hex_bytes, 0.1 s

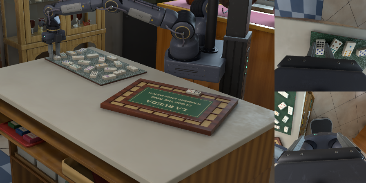R 64 397 2302, 0 100 0, 35 0 94, 110. L -390 689 2121, 0 100 0, 69 0 72, 27. Base. Camera 713, 1 38 92, 100 -3 0

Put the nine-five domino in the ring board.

800800800800800800000802802781800800800DCE800800800
